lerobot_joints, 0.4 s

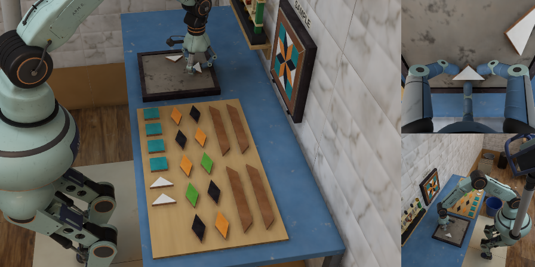R joints -28 42 89 -6 42 -27, 470 265 25, 0 0 -100, 51 86 0, 36, tips 0 -26 132, 23 13 132, -23 13 132. Torso joints 254. Base. Camera 249 -1085 1003, 13 71 -69, 99 -17 1
{"j1.pos": -28.0, "j2.pos": 41.8, "j3.pos": 88.8, "j4.pos": -6.3, "j5.pos": 41.8, "j6.pos": -27.2, "grip.pos": 26, "thumb_x.pos": 0.0, "thumb_y.pos": -26.2, "thumb_z.pos": 132.1, "index_x.pos": 22.6, "index_y.pos": 12.8, "index_z.pos": 132.4, "middle_x.pos": -23.1, "middle_y.pos": 12.7, "middle_z.pos": 132.4, "t1.pos": 253.7, "forward.pos": 0.0, "left.pos": 0.0, "turn_left.pos": 0.0}

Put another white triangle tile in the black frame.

{"j1.pos": -24.3, "j2.pos": 35.3, "j3.pos": 97.6, "j4.pos": -5.9, "j5.pos": 39.3, "j6.pos": -33.3, "grip.pos": 26, "thumb_x.pos": 0.0, "thumb_y.pos": -25.6, "thumb_z.pos": 132.2, "index_x.pos": 22.7, "index_y.pos": 13.0, "index_z.pos": 132.6, "middle_x.pos": -22.6, "middle_y.pos": 12.0, "middle_z.pos": 132.2, "t1.pos": 253.7, "forward.pos": -0.1, "left.pos": 0.0, "turn_left.pos": 0.0}
